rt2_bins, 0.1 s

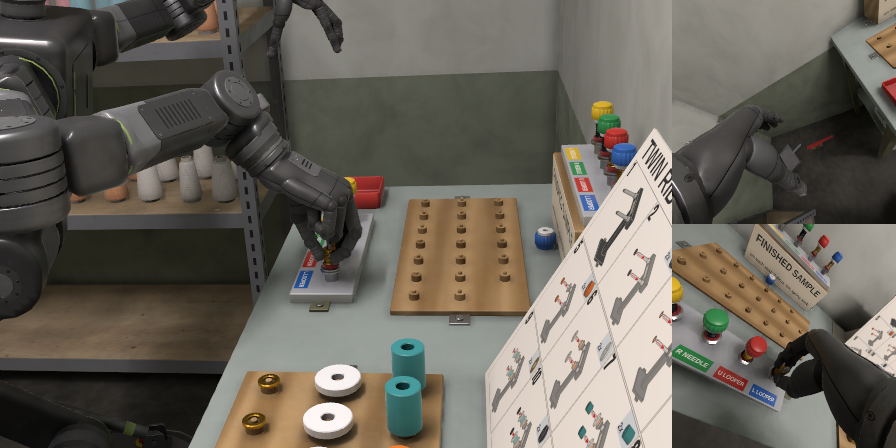R 438 -315 54, 3 -1 -100, 97 -26 3, 6, tips 15 35 124, 24 57 125, 6 56 125, -10 43 56, -22 42 51. L 468 252 196, 0 0 -100, -100 0 0, 96, tips 15 12 123, 21 -106 124, 4 -106 125, -13 -107 122, -28 -104 102. Base. Camera 363 -1309 508, 8 92 -39, 99 -12 -7

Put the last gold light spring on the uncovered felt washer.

0 128 128 128 128 128 128 243 128 125 129 128 130 129 128 130 129 128 128 128 128 128 128 128 128 128 128 128 128 0 128 128 128 128 128 128 128 128 128 128 128 128 128 128 128 128 128 128
